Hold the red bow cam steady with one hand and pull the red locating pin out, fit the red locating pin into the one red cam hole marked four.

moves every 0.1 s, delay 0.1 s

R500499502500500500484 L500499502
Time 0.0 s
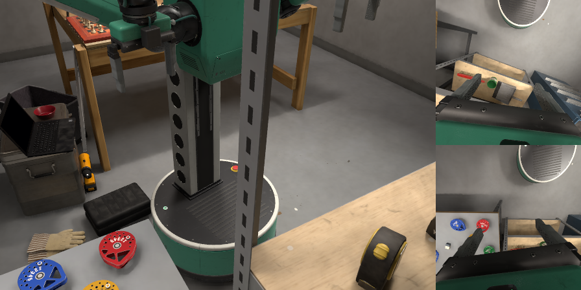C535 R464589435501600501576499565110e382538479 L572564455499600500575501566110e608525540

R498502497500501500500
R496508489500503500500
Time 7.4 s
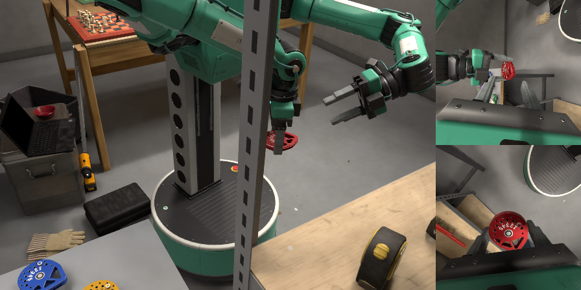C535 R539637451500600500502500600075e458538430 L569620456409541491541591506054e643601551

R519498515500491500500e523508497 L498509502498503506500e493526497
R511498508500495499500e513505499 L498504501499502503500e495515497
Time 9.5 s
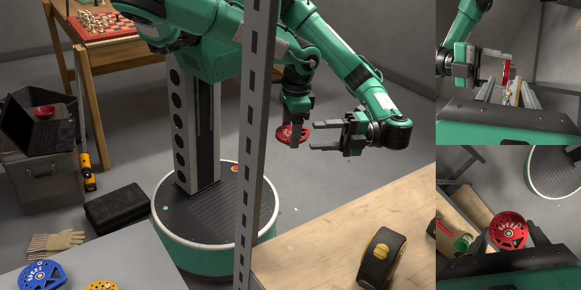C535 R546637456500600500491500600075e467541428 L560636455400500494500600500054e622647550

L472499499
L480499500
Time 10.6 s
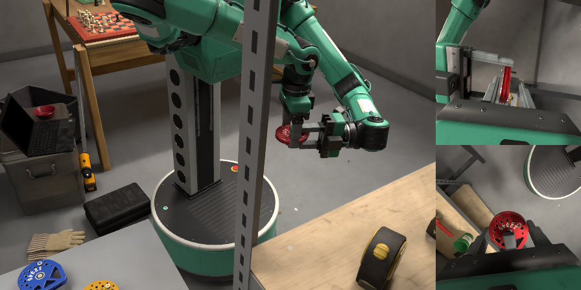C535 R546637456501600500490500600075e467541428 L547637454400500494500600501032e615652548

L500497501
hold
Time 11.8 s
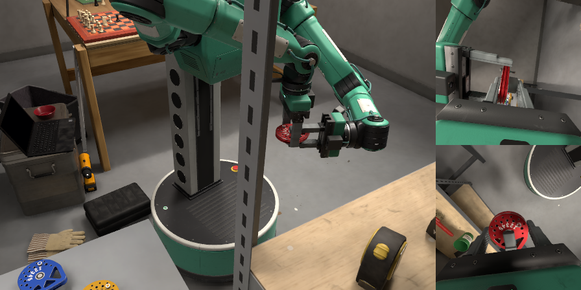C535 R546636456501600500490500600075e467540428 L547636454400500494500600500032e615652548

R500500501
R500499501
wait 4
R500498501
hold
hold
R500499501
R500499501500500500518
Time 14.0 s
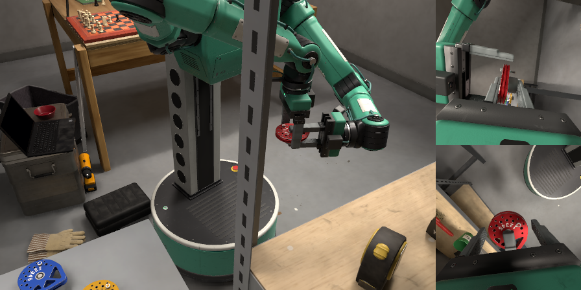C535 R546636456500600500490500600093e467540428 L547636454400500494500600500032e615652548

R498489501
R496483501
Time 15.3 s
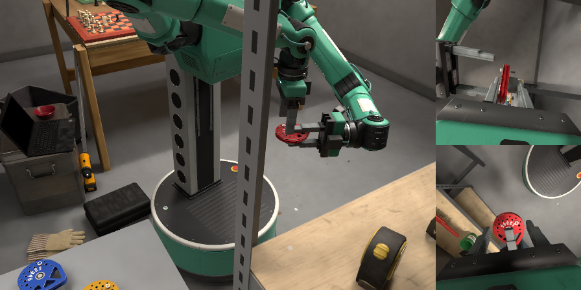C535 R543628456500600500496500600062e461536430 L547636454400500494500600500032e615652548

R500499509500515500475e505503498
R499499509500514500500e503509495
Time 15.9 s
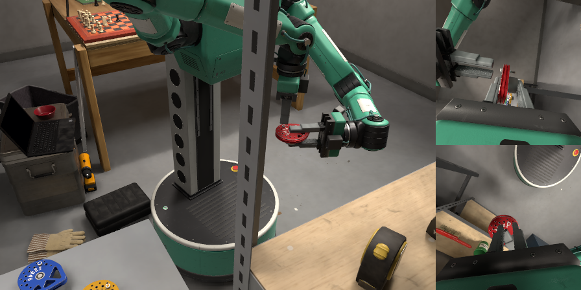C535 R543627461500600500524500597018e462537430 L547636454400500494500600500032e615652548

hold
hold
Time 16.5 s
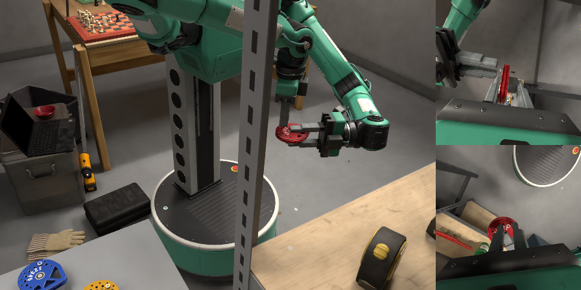C535 R543630461500600500525500597018e463537430 L547636454400500494500600500032e615652548

R500506501
R500503502
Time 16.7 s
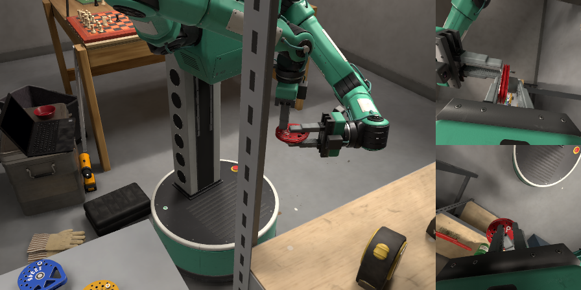C535 R543632461500600500525500597018e464538429 L547636454400500494500600500032e615652548

R499501502
hold
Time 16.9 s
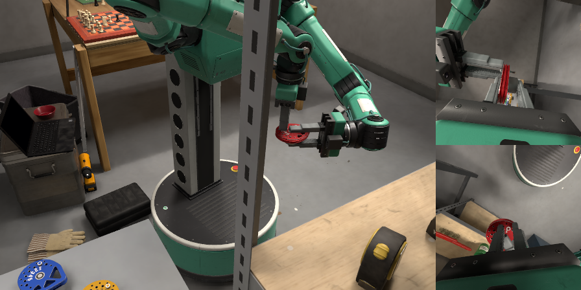C535 R543632461500600500525500597018e464538429 L547636454400500494500600500032e615652548

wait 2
R500499502500500500482
R500498502
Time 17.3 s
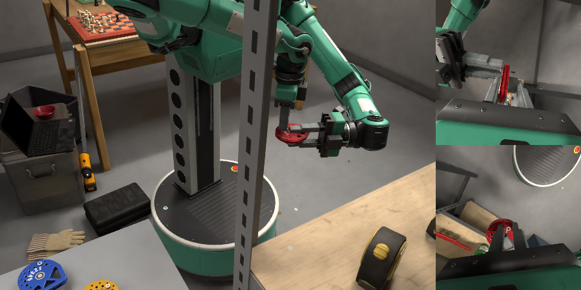C535 R542632461500600500525500597018e464538429 L547636454400500494500600500032e615652548

hold
R500498501
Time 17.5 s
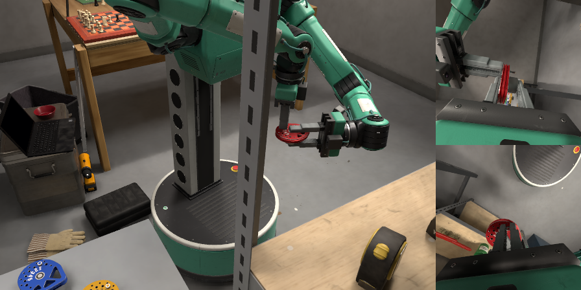C535 R543632461500600500525500597008e464538429 L547636454400500494500600500032e615652548

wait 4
R500497502
R500494502
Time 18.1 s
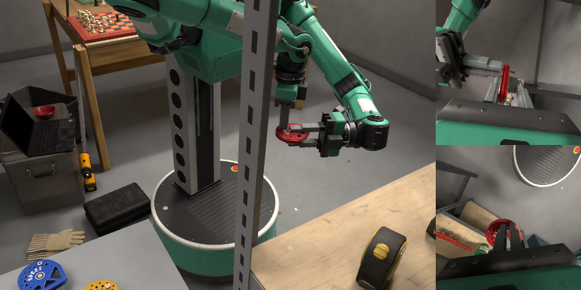C535 R543632461500600500525500597008e464538429 L547636454400500494500600500032e615652548

R500492501
R500490501
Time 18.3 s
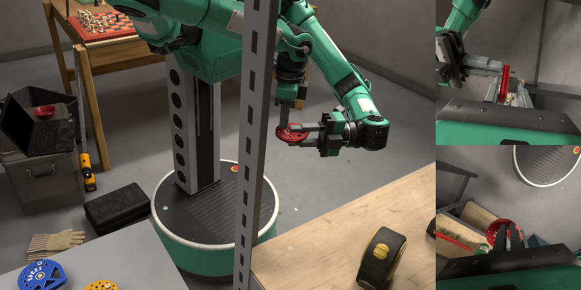C535 R542632461500600500525500597008e464538430 L547635454400499494499600500032e615652548

R500489501
R500489501
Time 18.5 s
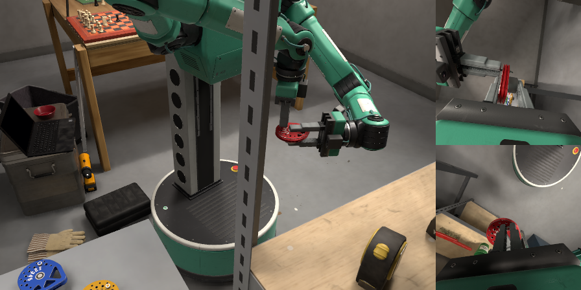C535 R542630461500600501525500597008e463537430 L547635454400499494499600500032e615652548

R500488501
R500488501
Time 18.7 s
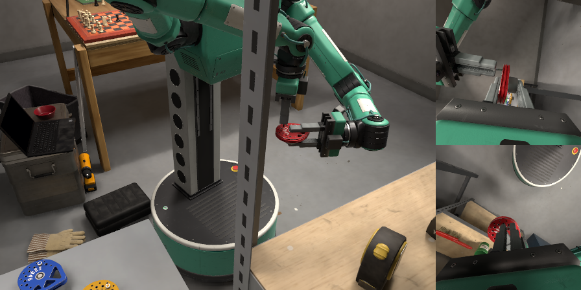C535 R543628461500600500525500597008e462536430 L547636454400500494500600500032e615652548

R500488501
R500489501
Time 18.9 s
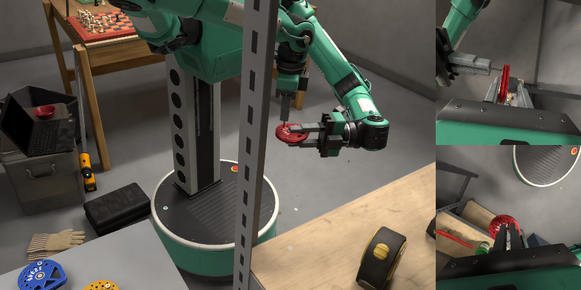C535 R542625461500600500525500597008e461535431 L547636454400500494500600500032e615652548

R499493498
R498496493
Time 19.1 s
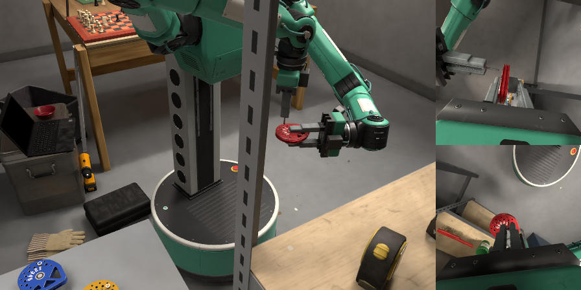C535 R543623461500600500525500597008e460535431 L547636454400500494500600500032e615652548

R497499487
R496501485e492509495
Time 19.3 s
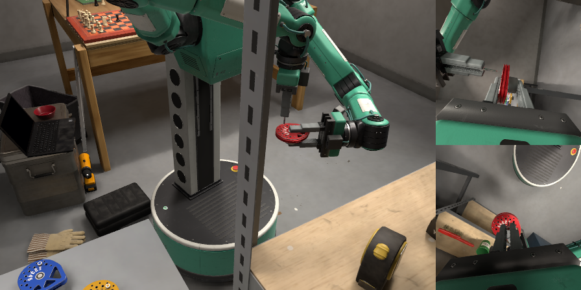C535 R542622459500600500525500597008e459535431 L547636454400500494500600500032e615652548

R496503488e494509495
R498504492499500500500e498506496
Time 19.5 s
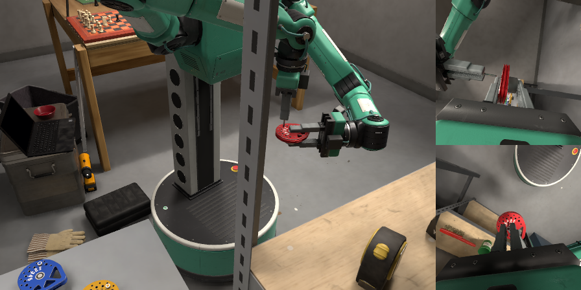C535 R541623456500600501525499597008e457536430 L547636454400500494500600500032e615652548

hold
R500500500 L500499502
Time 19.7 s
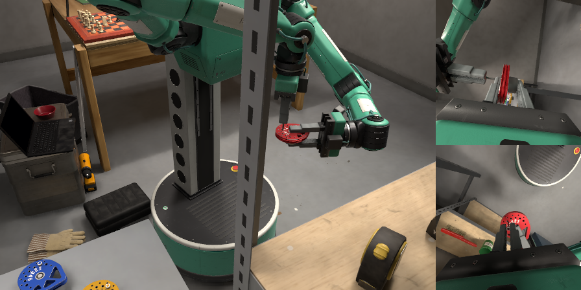C535 R541624453500600500525500597008e456538430 L547636454400500494500600500032e615652548

hold
hold
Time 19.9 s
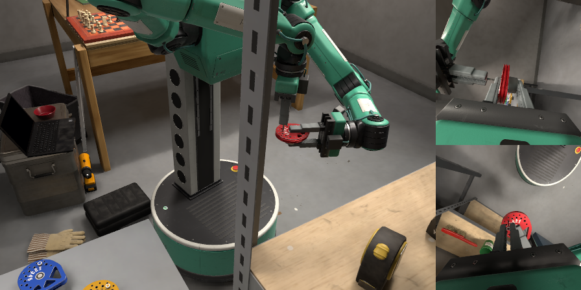C535 R541624453500600500525500597008e456538430 L547636454400500494500600500032e615652548

R500501502
R500502502
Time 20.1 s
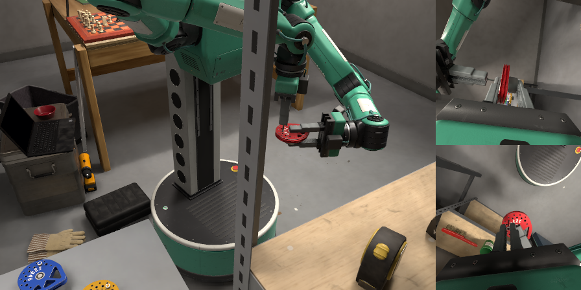C535 R541624453500600500525500597008e456538430 L547636454400500494500600500032e615652548

R500502502
R500502502
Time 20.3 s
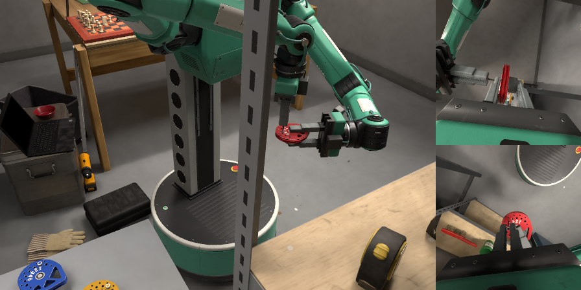C535 R541625453500600500525500597008e456538429 L547636454400500494500600500032e615652548

R500503502
R500503501
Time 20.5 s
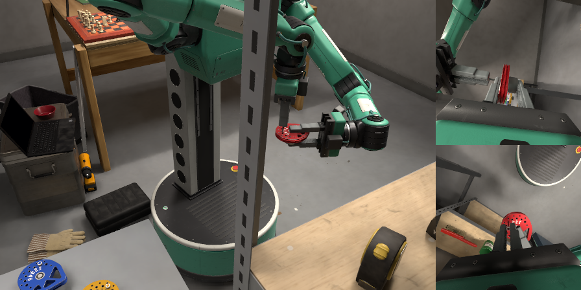C535 R541625453500600500525500597008e456538429 L547636454400500494500600500032e615652548

hold
hold
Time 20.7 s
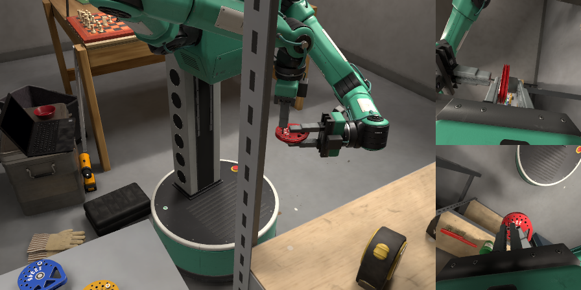C535 R541626453500600500525500597008e457538429 L547636454400500494500600500032e615652548

hold
R500503502
R500507502
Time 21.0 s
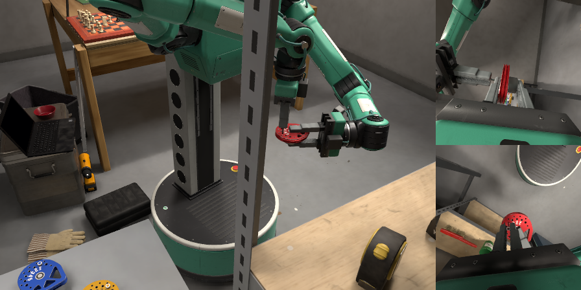C535 R541626453500600500525500597008e457538429 L547636454400500494500600500032e615652548

R500509501
R500510501
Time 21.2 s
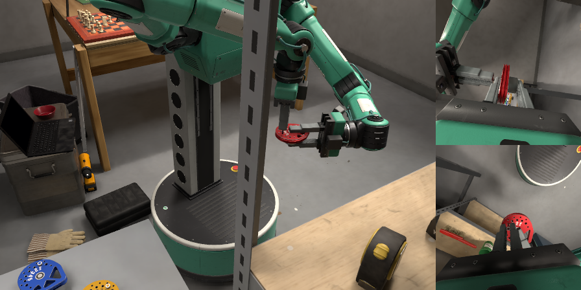C535 R541628453500600500525500597008e457539429 L547636454400500494500600500032e615652548

R500511502
R500511502
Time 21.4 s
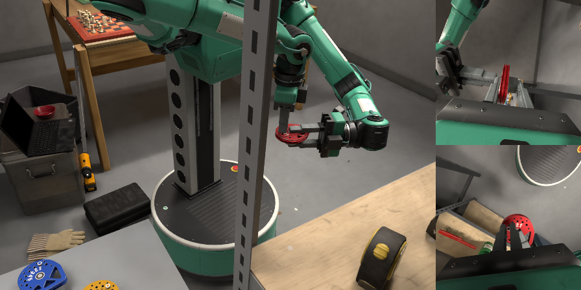C535 R541630453500600500525500597008e458540428 L547637454400501494501600500032e615652548

R499510502
R499509502
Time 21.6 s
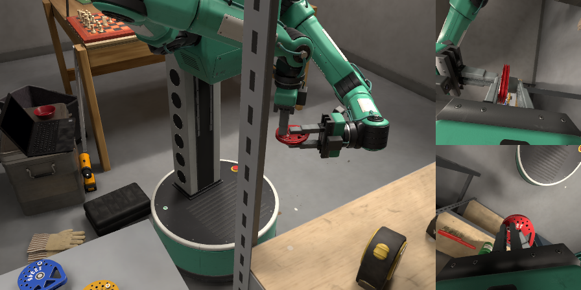C535 R541632453500600500525500597008e459540428 L547637454400502494502600500032e615652548

hold
hold
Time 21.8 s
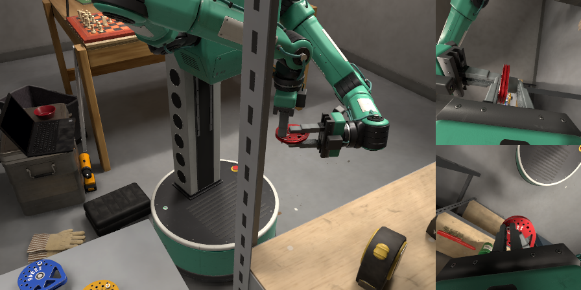C535 R541633453500600500525500597008e459540428 L547637454400501494501600500032e615652548

hold
R500499502
R500495502
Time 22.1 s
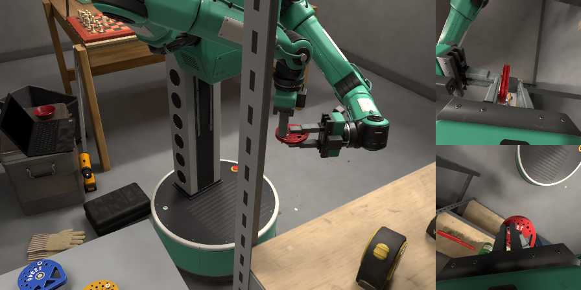C535 R541633453500600500525500597008e459540428 L547637454400501494501600500032e615652548

R500495502
hold
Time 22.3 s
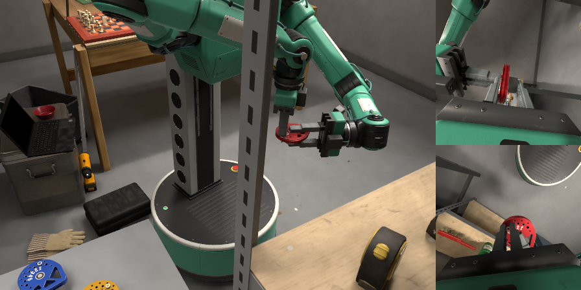C535 R541632453500600500525500597008e459540428 L547636454400501494501600500032e615652548

hold
R500499501500500500510
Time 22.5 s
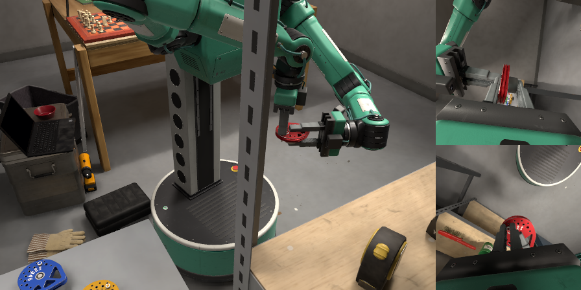C535 R541632453500600500525500597008e459540428 L547635454400500494500600500032e615652548

hold
hold
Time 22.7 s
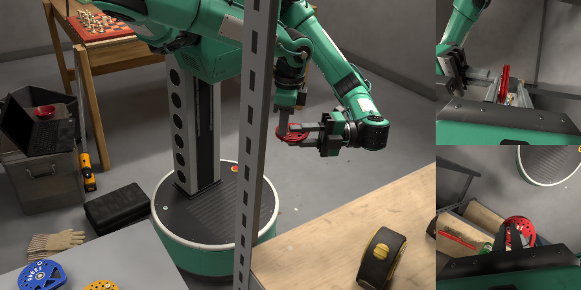C535 R541632453500600500525500597018e459540428 L547636454400500494500600500032e615652548

hold
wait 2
R500493502500494500540
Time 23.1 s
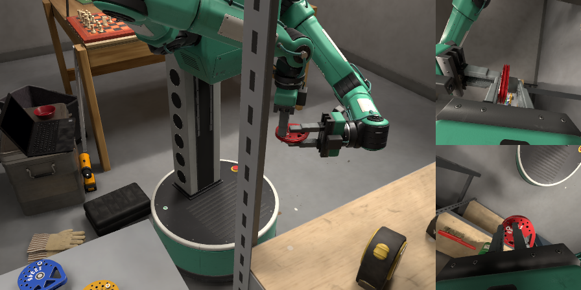C535 R541632453500600500525500597018e459540428 L547636454400500494500600500032e615652548

R500487502500489500540
R503485503500487500540
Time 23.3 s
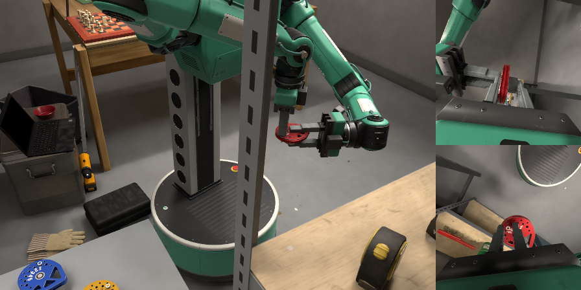C535 R541631453500600500522500598028e459540428 L547636454400500494500600500032e615652548

R506486504500485500540e503502499
R509491506500486500526e508504498
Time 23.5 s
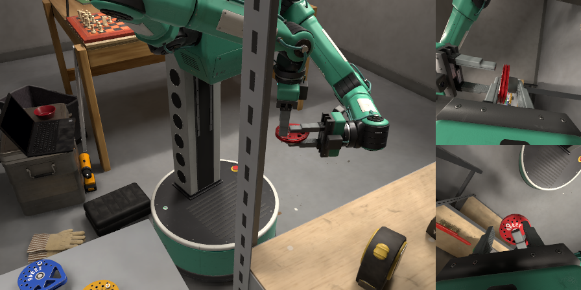C535 R541628454500600500512500599068e458539429 L547636454400500494500600500032e615652548

R511497507500488500500
R509500506500491500500
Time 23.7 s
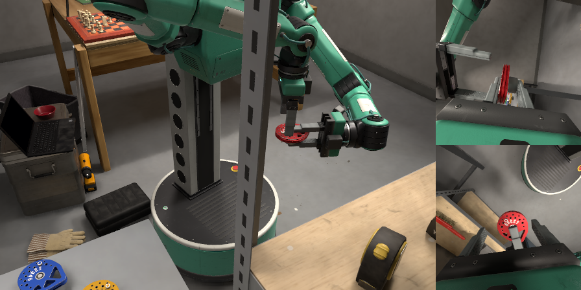C535 R543626454500600500501500600094e459540428 L547636454400500494500600500032e615652548

R506500505500494500500
R503499503
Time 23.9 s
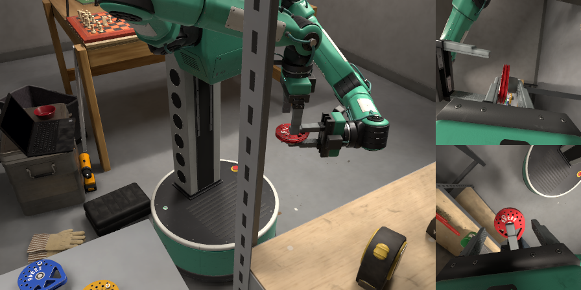C535 R546626455500600500494500600094e461540428 L547636454400500494500600500032e615652548

R501499502500499500500
hold
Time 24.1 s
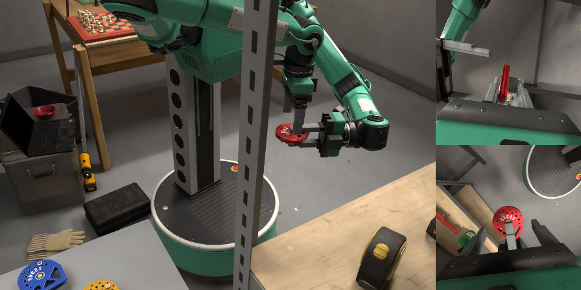C535 R546626456500600500491500600094e463540428 L547636454400500494500600500032e615652548

hold
R499506501
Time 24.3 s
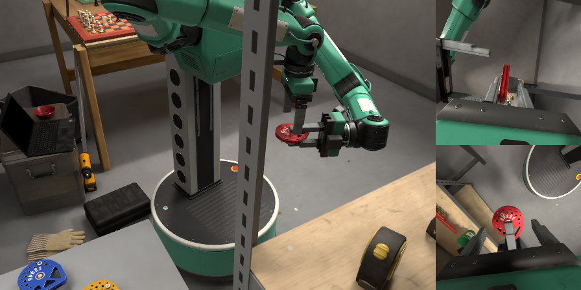C535 R546626456500600500491500600094e463540428 L547636454400500494500600500032e615652548

R499513500
R499517501
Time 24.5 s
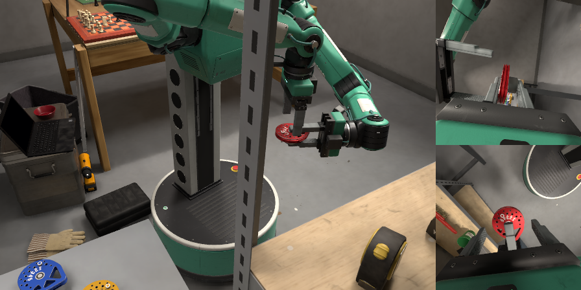C535 R546628456500600500491500600094e463540428 L547636454400500494500600500032e615652548

R500518501
R500515501
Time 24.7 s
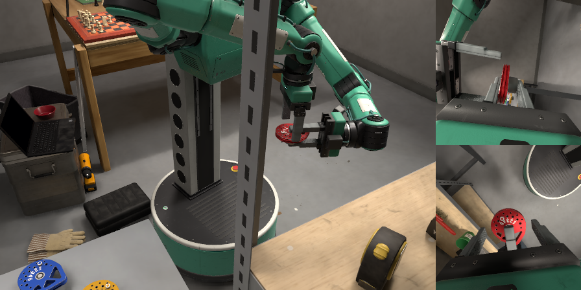C535 R546632456500600500491500600094e464541428 L547636454400500494500600500032e615652548

R500510501
R499505502
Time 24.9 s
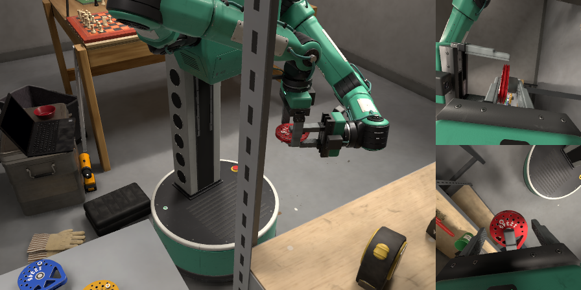C535 R546635456500600500491500600094e465543427 L547636454400500494500600500032e615652548

hold
hold
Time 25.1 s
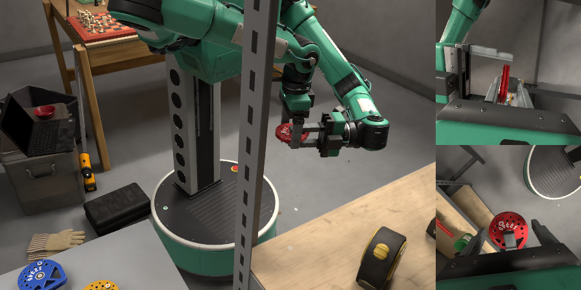C535 R546636456500600500491500600094e466543427 L547636454400500494500600500032e615652548

hold
R501499501500500500460
R501499501500500500460
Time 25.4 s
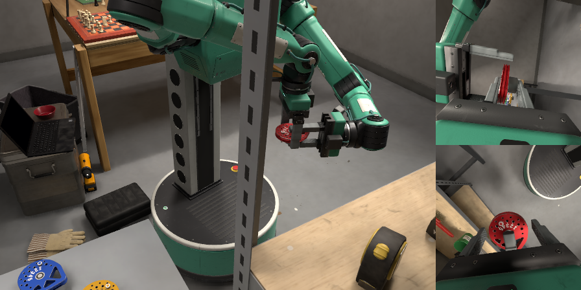C535 R546636456500600500491500600094e466543427 L547636454400500494500600500032e615652548

R501499501499500500460
R500499501499500500490
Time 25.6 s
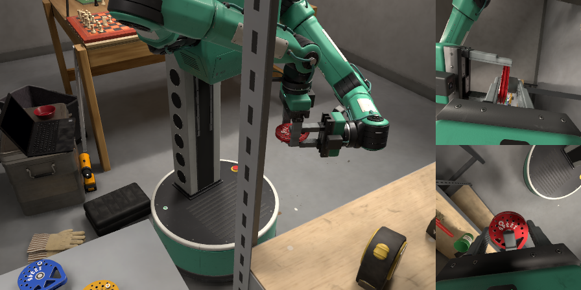C535 R546636456500600501491499600075e466543427 L547636454400500494500600500032e615652548

R500499501500500500490
R500499501500500500490
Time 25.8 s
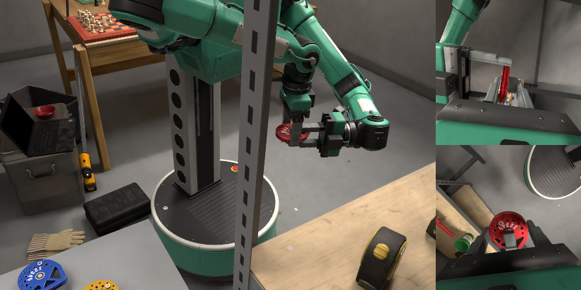C535 R546636456500600500491500600075e466543427 L547636454400500494500600499032e615652548

hold
hold
